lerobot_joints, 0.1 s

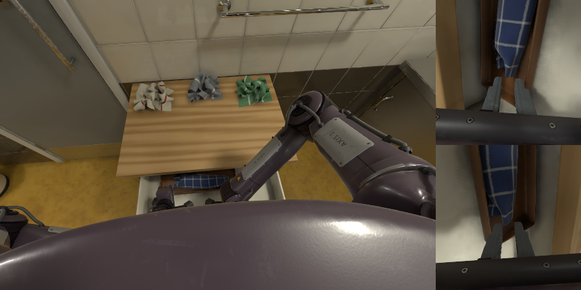R joints 66 7 -140 105 -51 -77 101, 323 -76 58, 67 0 -74, 74 0 67, 18. L joints 30 47 -117 109 60 -54 -33, 324 161 58, 67 0 -74, -74 0 -67, 19. Torso joints 769. Base. Camera 118 -6 786, 47 -5 -88, -11 -99 0
{"right_j1.pos": 66.4, "right_j2.pos": 6.7, "right_j3.pos": -140.4, "right_j4.pos": 104.6, "right_j5.pos": -50.7, "right_j6.pos": -76.6, "right_j7.pos": 100.9, "right_grip.pos": 16, "left_j1.pos": 30.4, "left_j2.pos": 46.9, "left_j3.pos": -117.5, "left_j4.pos": 108.5, "left_j5.pos": 59.7, "left_j6.pos": -53.5, "left_j7.pos": -32.8, "left_grip.pos": 17, "t1.pos": 768.9, "forward.pos": 0.0, "left.pos": 0.0, "turn_left.pos": 0.0}

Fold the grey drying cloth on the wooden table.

{"right_j1.pos": 66.1, "right_j2.pos": 11.8, "right_j3.pos": -135.1, "right_j4.pos": 109.6, "right_j5.pos": -55.4, "right_j6.pos": -76.4, "right_j7.pos": 99.3, "right_grip.pos": 16, "left_j1.pos": 31.1, "left_j2.pos": 50.0, "left_j3.pos": -117.2, "left_j4.pos": 114.4, "left_j5.pos": 58.4, "left_j6.pos": -56.3, "left_j7.pos": -34.3, "left_grip.pos": 17, "t1.pos": 769.0, "forward.pos": 0.0, "left.pos": 0.0, "turn_left.pos": 0.0}
